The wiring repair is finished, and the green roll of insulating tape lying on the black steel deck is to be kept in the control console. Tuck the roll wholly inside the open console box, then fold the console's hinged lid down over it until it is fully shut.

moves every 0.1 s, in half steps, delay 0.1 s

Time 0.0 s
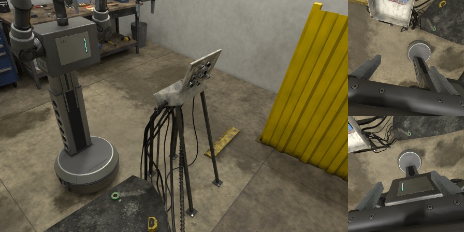C538 R395596584500600500435500424110e335562556 L464612647500600500435500424110e401558652

hold
L518500501512496498500
L546500504530490497500e531510475
L570502504544484496500e550522452
L584504505550482494500e563534428
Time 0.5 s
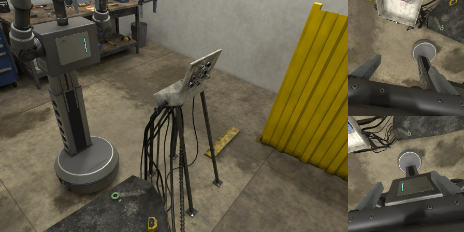C538 R395596585500600500435500424110e335562556 L470612648501599513439511422110e404559650

L590506505554480490500e569550406
L590506507557482486497
L588506507557482484500
L586508505555484480500
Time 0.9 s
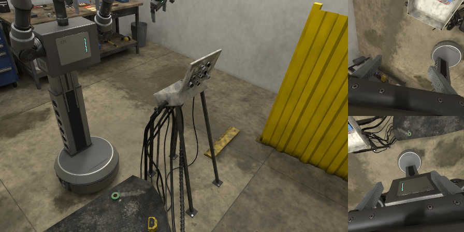C538 R396596584500600500435500424110e335562556 L487613650503588548451543424107e417568634

L588512503555484476500
L590518501555486474500
L590524499551488470500
L588530501549492466500
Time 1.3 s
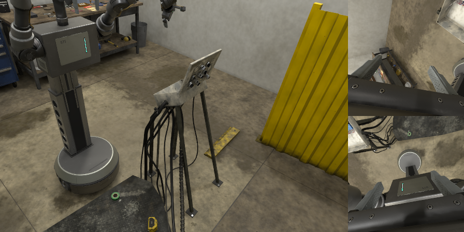C538 R395596584500600500435500424110e335562556 L505616650508564577468575442107e431586616

L586534501547496462500
L582536501545498460497
L578540503543502457500
L574542507539508457500
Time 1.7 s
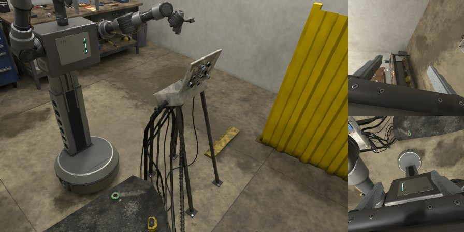C538 R395596584500600500435500424110e335562556 L522623651517533593492594468104e443613604

L570544506537514457500
L564544504534520457500e507662478
L554542504531526459500e494664486
L544540502529530461497e486660496
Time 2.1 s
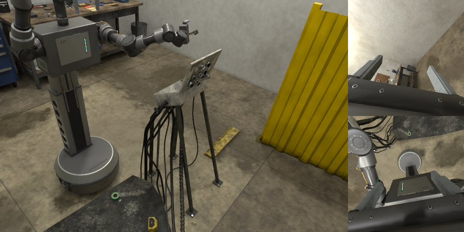C538 R396596584500600500435500424110e335562556 L535633652532503595519598491104e448643598

L532540499525534463500
L524544495523538465500
L516548489523540469500
L511552484521542473500
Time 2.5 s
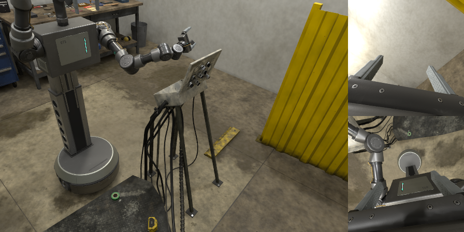C538 R395596584500600500435500424110e335562556 L542641651550477583542591500101e445674599

L503556480519544477500
L497556478517544481500
L489558474515546484500
L485556469512548488497e446608560
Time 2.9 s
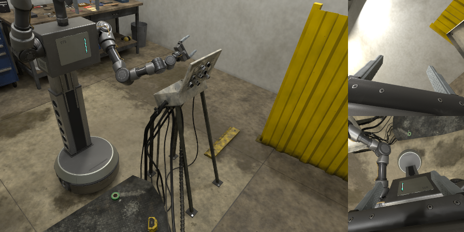C538 R395596584500600500435500424110e335562556 L542654646570458558555583494101e433705608

L479558467510548492497e447604572
L475558465508548494500e447598582
L471560463506550498500
L467558461504550504500
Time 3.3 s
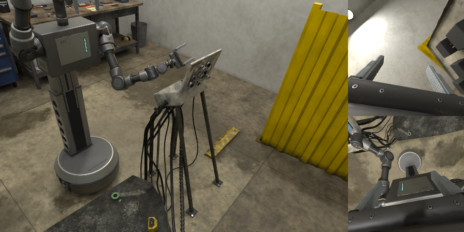C538 R395596584500600500435500424110e335562556 L537665639583452530554582480098e422724622

L459560457502548508500
L454560452502548510500
L452562450502546514500e443550572
L450562448501546518500e451550590
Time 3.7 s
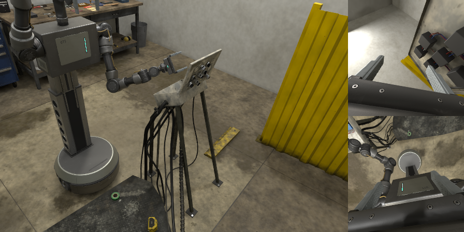C538 R395596584500600500435500424110e335562556 L530676631590457504541585466098e412733631

L448562446499546522500e457542591
L444564442499546524497
L442564440499542526500
L438564438501542530500
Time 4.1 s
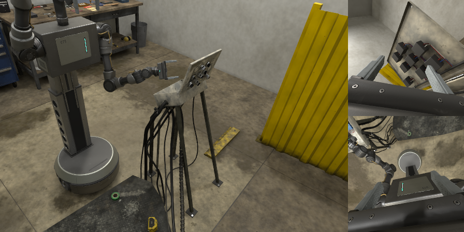C538 R395596585500600500435500424110e335562556 L517691619592474472512589456095e400742650

L434564436501542532500
L432564438501540534500
L428566435503538536500
L426564435505536538500
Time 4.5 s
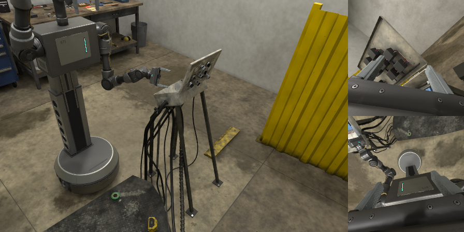C538 R395596584500600500435500424110e335562556 L505702608586492450483589457095e396744659

L422566433507534540500
L416568429509532542497
L414572427511530542497e521500531
L416570427511528542500e531498523
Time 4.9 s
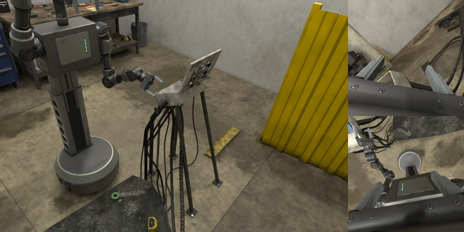C538 R395596584500600500435500424110e335562556 L489716594571518432450581469095e395745668

L420574427511526542500e540496513
L424578429515522543500e544494502
L424584431519518543500e541494485
L424584433521514543500e537492469
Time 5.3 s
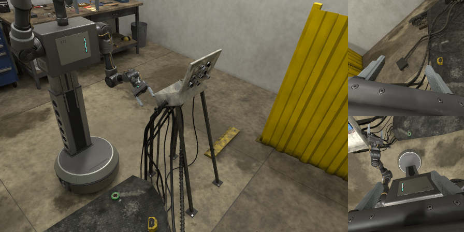C538 R395596584500600500435500424110e335562556 L473731580551542425425564485092e400745670

L426582433523510541500e528492449
L424578431525508541497e519492425
L422574429525506539497
L420572427523504537500
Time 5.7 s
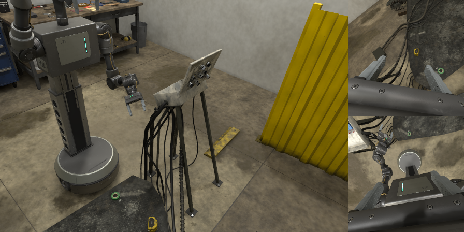C538 R395596585500600500435500424110e335562556 L458747567531565431409542499089e405743661

L420572431523504533500
L420574435523502531500
L422578441519500529500
L424582449517500525500
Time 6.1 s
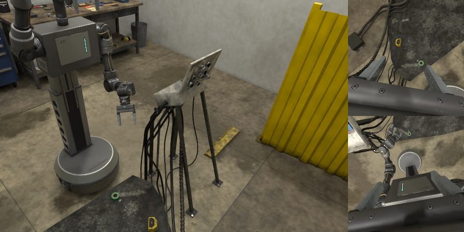C538 R395596584500600500435500424110e335562556 L440764552512581443402518505089e403740645

L426586453513498522500
L430586454507498518500
L439572456502498514500
L453552460498500510500
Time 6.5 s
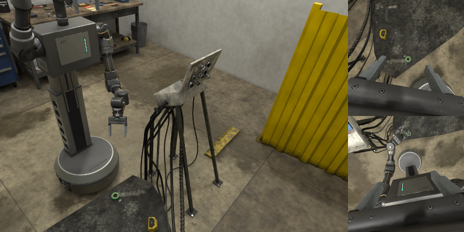C538 R395596584500600500435500424110e335562556 L428779544502586449400506505089e405739643

L465530467494500508500
L475518475494502506500
L484510485494502504500
hold
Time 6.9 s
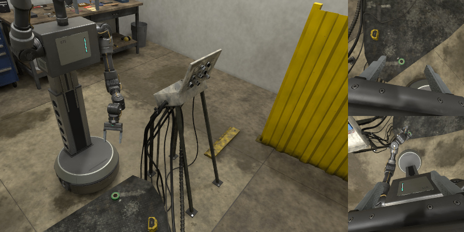C538 R395596584500600500435500424110e335562556 L421785538497584447400501506089e405739641

hold
hold
L500500500
R500506500e500506500 L500506500e498506498
R500516500e500516500 L500516500e498516498
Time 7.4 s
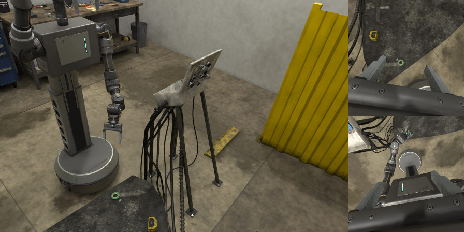C538 R395596584500600500435500424110e335562556 L421786538497584445400500506089e405739641

R500528500e500528500 L500526500e500528498
R500536500e500538500 L500536500e500538498
R500546500e500544500 L500546500e502544500
R500554500e498544504 L500554500e502546500
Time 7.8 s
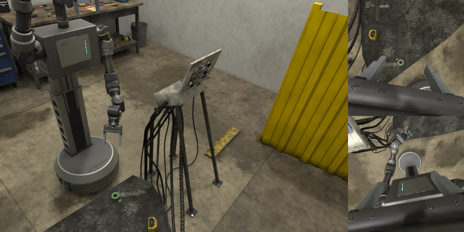C538 R395602584500600500435500424110e335569556 L420792538497584446400500506089e404746641

R500554500e498544504 L500554500e502546500
R500550500e500544502 L500550500e502544500
R498544500e500544498 L500542500e500544500
R500544500e500544498 L500542500e500544498
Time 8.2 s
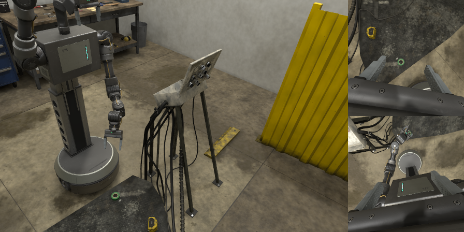C538 R395611584500600500435500424110e335576557 L421801538497584446400500506089e405753641

R500544500e500544500 L498544500e500544498
R500544500e500544500 L498544500e500544498
R500544500e500544500 L500544500e500544498
R500542500e500544498 L500542500e500544498
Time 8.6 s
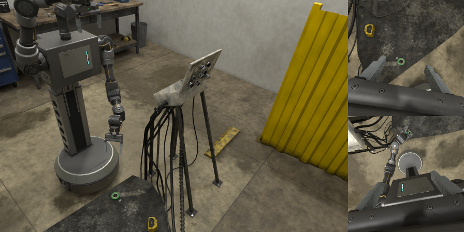C538 R395620584500600500435500424110e335585557 L420810538497584446400500506089e405761641

R500544500e500544500 L500544500e500544498
R498542500e500544498 L500542500e500544498
R498544500e500544500 L500544500e500544498
R500544500e500544500 L500544500e500544500
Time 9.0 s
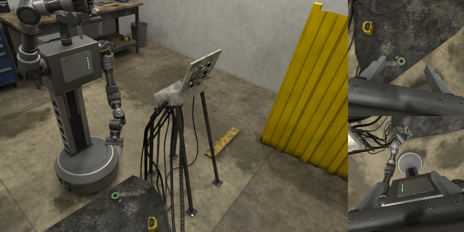C538 R395629584500600500435500424110e335593557 L421819537497584445400500506089e405770641

R500544500e500544502 L500544500e500544500
R500542502e500544500 L500542500e500544498
R500542502e500544500 L500542500e500544498
R500544500e500544500 L500544500e500544500
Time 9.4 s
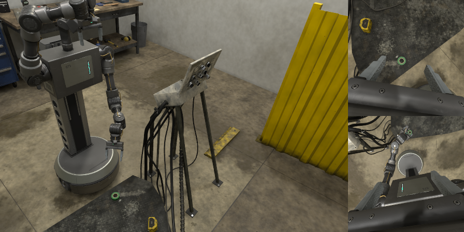C538 R395639584500600500435500424110e335604557 L421829537497584445400500506089e405781641

R500544500e500544500 L500544500e500544500
R500542500e500544498 L500542500e500544500
R500538500e500544496 L500538500e498544498
R500530500e502546492 L500530500e496544498
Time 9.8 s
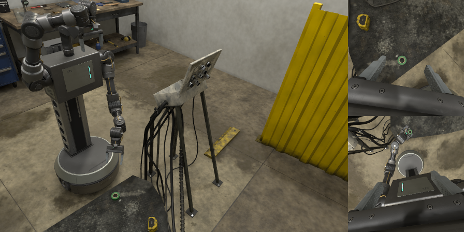C538 R395647584500600500435500424110e335611557 L421837537497584445400500506089e405788641

R500518500e502532494 L500518500e498530498
hold
R498502500
hold
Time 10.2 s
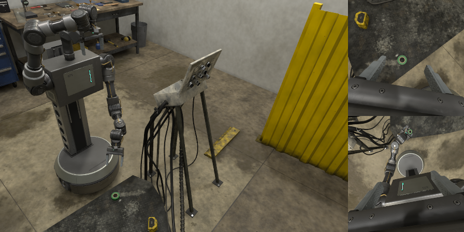C538 R395651584500600500435500424110e335618556 L421841537497584445400500506089e404794641

hold
hold
L500502500
R500506502e500506500 L500508500e500506500
R500516502e500516500 L500516502e500516500
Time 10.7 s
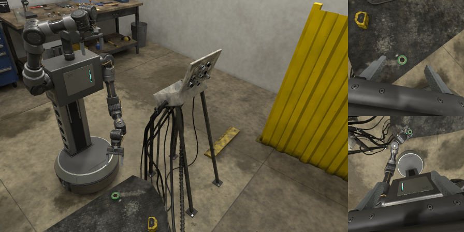C538 R395651584500600500435500424110e335617556 L421841537497584445400500506089e404794641

R500528500e500528500 L500528502e500528500
R500538500e500538500 L500538500e500538500
R500548500e500544502 L500548500e500544498
R500556500e498544506 L500554500e502546500
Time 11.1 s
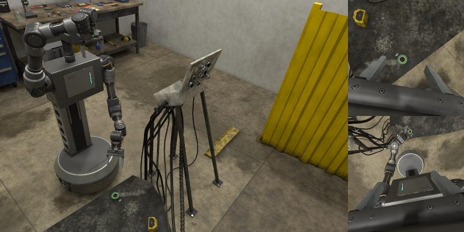C538 R395656584500600500435500424110e335622556 L421846538497584445400500506089e404799641

R500554500e498544504 L500552500e502544500
R500548500e500544502 L500548500e502544500
R500544500e500544500 L500544500500500500500e500544500
R500544500e500544500 L498544500e500544500
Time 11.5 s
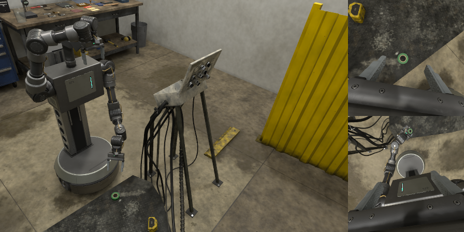C538 R395667584500600500435500424110e335631557 L421856538497584446400500506089e405808641

R500546500e500544500 L498546500e500544500
R500544500e500544500 L500544500e500544498
R500542500e500546498 L500542500e500544498
R500542500e500546498 L500542500e500546498
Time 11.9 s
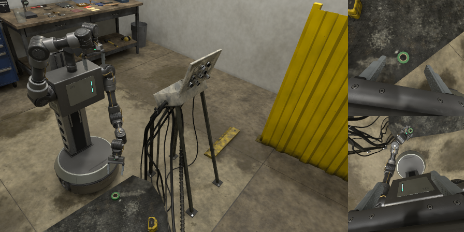C538 R395676584500600500435500424110e335640557 L421866538497584446400500506089e405817641

R500546500e500546500 L500544500e500546500
R500548500e500546500 L500546500e500546500
R500546500e500546500 L500546500e500546500
R500544500e500546500 L500546500e500544500
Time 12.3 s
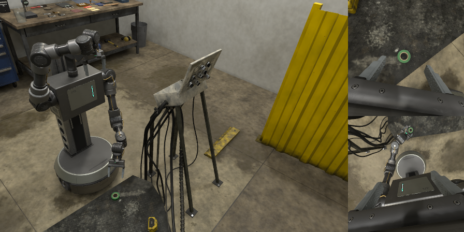C538 R395685584500600500435500424110e335649557 L421874538497584446400500506089e405826641

R498544500e500544500 L500544500e500544500
R498542500e500544498 L500542500e500544500
R500542500e500544498 L500542500e500544500
R500544500e500544500 L500544500e500544500
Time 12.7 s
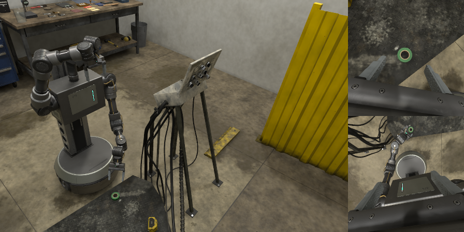C538 R395695584500600500435500424110e335660557 L421885538497584446400500506089e405837641

R500544500e500544500 L500544500e500544500
R500542500e500544500 L500542500e500544500
R500538500e500546496 L500538500e498544498
R500530500e502544494 L500528500e496542498
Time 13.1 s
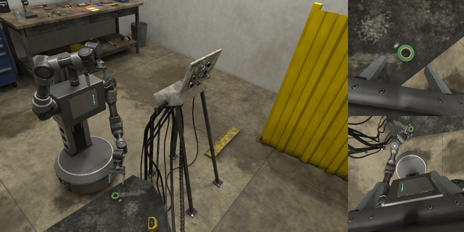C538 R395703584500600500435500424110e335669556 L421893538497584446400500506089e405846641

R500518500e502530496 L498518500e498528498
L500508500
hold
hold
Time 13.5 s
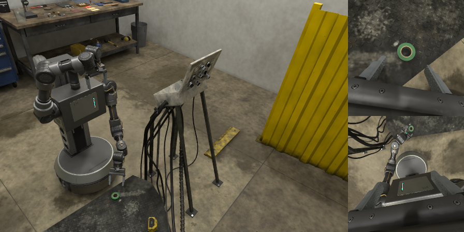C538 R395706584500600500435500424110e335673556 L420896537497584446400500506089e404849641

hold
L499530482
L497560464
L498570456
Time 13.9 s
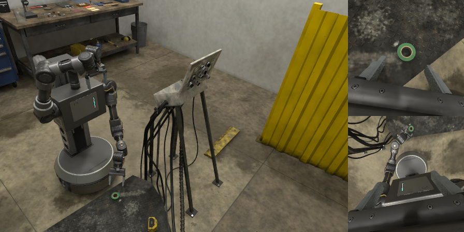C538 R395706584500600500435500424110e335673556 L420898536497584446400500506089e405849640

L497560462
L497546470e513480462
L497536478e517480467
L499530482e515480471
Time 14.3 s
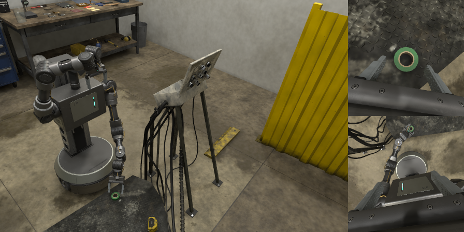C538 R395706584500600500435500424110e335673556 L420911528497584446400500506089e409844630

L499526484500500500460
L498518490500500500460
L500508494500500500460
L500502498500500500460
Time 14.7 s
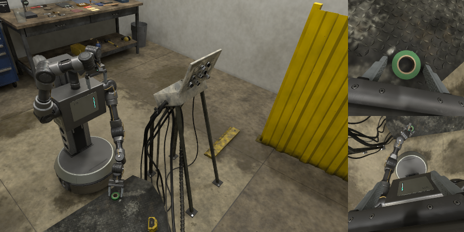C538 R395707584500600500435500424110e335673556 L419915525497584446400500506075e410841626

L500500500500500500460
L500500500500500500490
L500500500500500500490
L500500500500500500490
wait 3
L500498500
R500494500 L500494500e508494500
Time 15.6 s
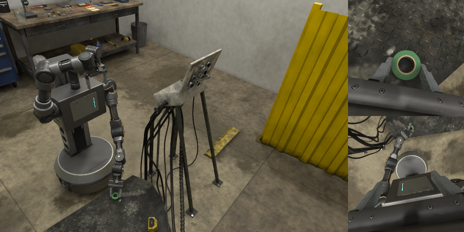C538 R395707584500600500435500424110e335673556 L420916525497584446400500506060e410841626

R500486500e500488500 L500486500e508486500
R500478500e500478500 L502478500e504476500
R500472502e500470502 L500472500e500470500
R498466502e500464502 L500466500e500464500
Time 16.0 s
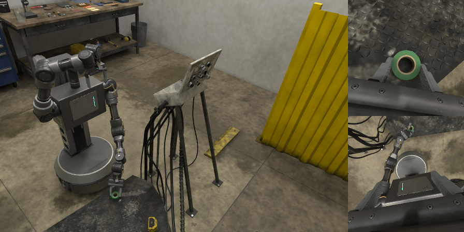C538 R395703584500600500435500424110e335671556 L420913525497584446400500506060e411839626

R500460500e500460500 L500460500e500460500
R500454500e500456498 L500452500e500458502
R500448500e502458496 L500448502e500458504
R500446500e502458496 L500446500e500458504
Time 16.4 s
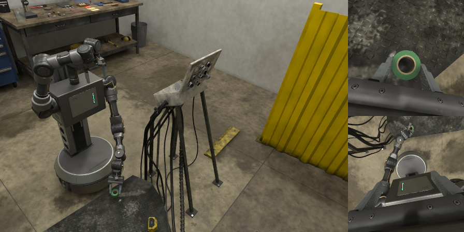C538 R395695584500600500435500424110e335663556 L420904525497584446400500506060e411831626

R500450500e502458496 L500450500e500458502
R500456500e500456500 L500456500e500456500
R500458500e500456500 L500458500e500456500
R500456500e500456500 L500456500e500456500
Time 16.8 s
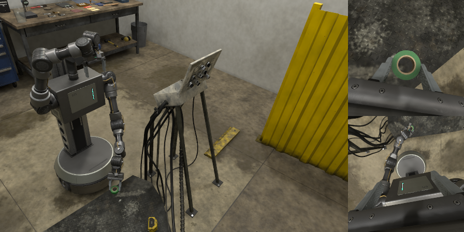C538 R395685584500600500435500424110e336654555 L420894525497584446400500506060e411823626

R500454502e500456500 L500454500e500456500
R500458500e500456500 L500456500e500456500
R500456500e500456500 L500456500e500456500
R500458500e500456500 L500458500e500456500
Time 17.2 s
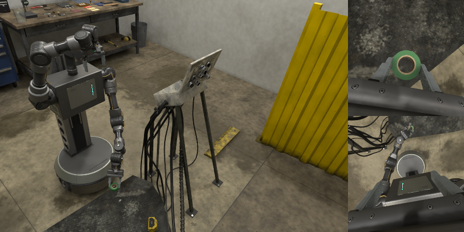C538 R395676584500600500435500424110e336645555 L420885525497584446400500506060e411814626

R500458500e498456502 L498458500e500456500
R500458500e498456502 L498458500e500456500
R498458502e500456500 L500458500e500456500
R500454502e500456498 L502454500e500456500
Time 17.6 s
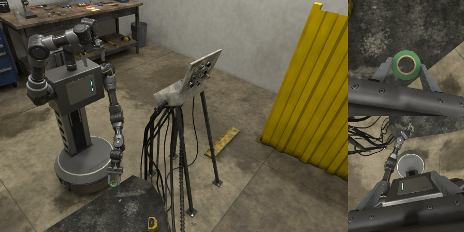C538 R395666584500600500435500424110e335634555 L420876525497584446400500506060e411803626

R500454500e500456500 L500454500e500456500
R500456500e500456500 L500456500e500456500
R500458500e500456500 L500458500e500456500
R500458500e500456500 L500456500e500456500
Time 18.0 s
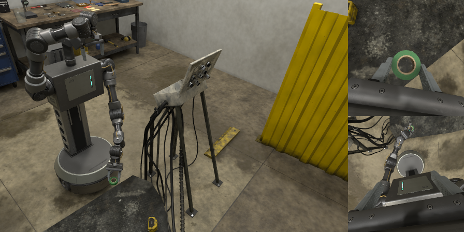C538 R395658584500600500435500424110e336628555 L420868525497584446400500506060e411796626

R500458500e500456500 L500456500e500456500
R500454500e500456500 L500454500e500456502
R500454500e500456500 L500456500e500456500
R500456500e500456500 L500456500e500456500
